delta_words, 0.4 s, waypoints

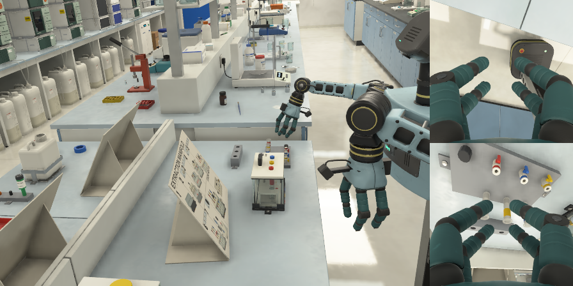R 245 678 1672, -42 91 -8, 19 0 -98, 19, tips 19 -18 131, 19 18 131, -19 18 131, -19 -18 131. L 260 480 705, 0 100 0, -11 0 99, 30, tips 19 23 131, 19 -23 131, -19 -23 131, -19 23 131. Base. Camera 798, -3 39 92, 100 7 0

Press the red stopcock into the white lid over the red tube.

R down 30 away 10 open 1t500500500i500500499m500500500r500500499 L down 1 tipaway 0 open 1t500500500i500500499m500500500r500500499 B500500500
